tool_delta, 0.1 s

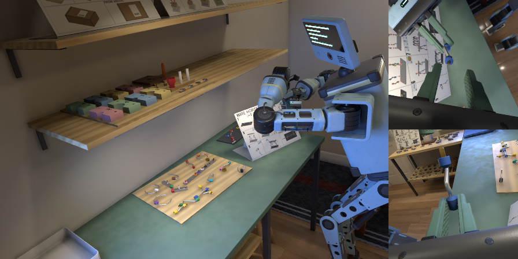R 463 676 1580, -42 30 -85, -89 4 45, 15. L 433 581 1522, 21 93 31, 19 28 -94, 36. Base. Camera 916, -5 40 92, 99 12 0

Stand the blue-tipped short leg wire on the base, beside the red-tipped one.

R500500500500500500485 L500500500500500500500 B500501427
